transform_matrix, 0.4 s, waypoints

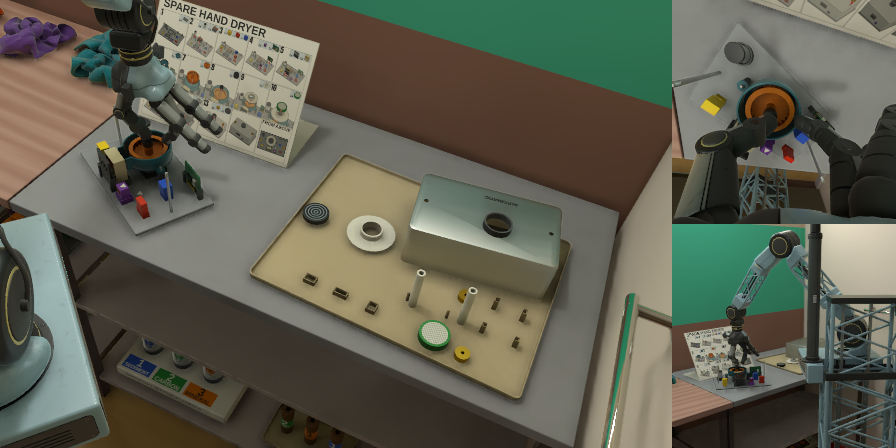R 404 520 960, 6 -4 -100, 77 -64 7, 22, tips 0 -21 172, 30 125 157, 0 24 178, -30 122 159. Base. Camera 196 -562 1823, 37 59 -72, 89 -44 9
matrix: 0.639 0.766 0.063 0.404 0.769 -0.638 -0.042 0.520 0.008 0.075 -0.997 0.960; gripper: 0.022; thumb: 0.000 -0.021 0.172; index: 0.030 0.125 0.157; middle: 0.000 0.024 0.178; ring: -0.030 0.122 0.159
base: 0.000 0.000 0.000

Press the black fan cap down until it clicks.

matrix: 0.642 0.762 0.081 0.408 0.767 -0.639 -0.065 0.516 0.002 0.104 -0.995 0.950; gripper: 0.034; thumb: 0.000 -0.033 0.179; ring: -0.030 0.126 0.156
base: 0.000 0.000 -0.001
